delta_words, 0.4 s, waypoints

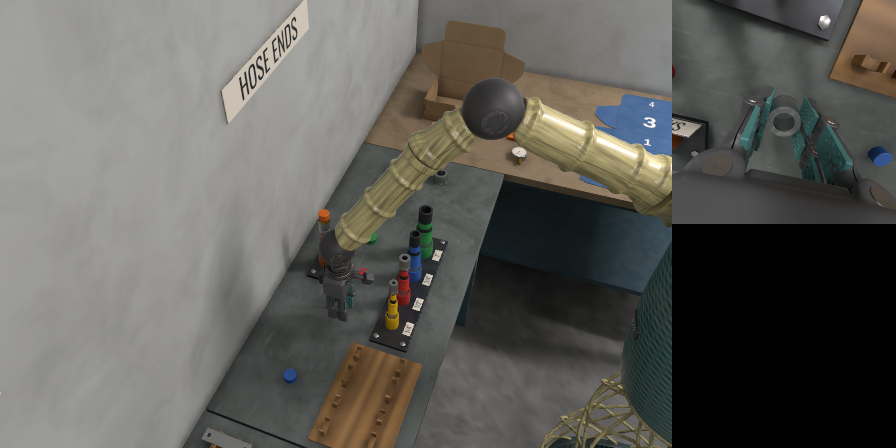R -40 1323 975, 0 100 -1, -39 -1 -92, 32. Base. Camera 1388, -3 72 69, 100 4 0

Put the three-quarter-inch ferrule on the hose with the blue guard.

R right 82 up 128 away 62 tipaway 0 close 10 B500500500
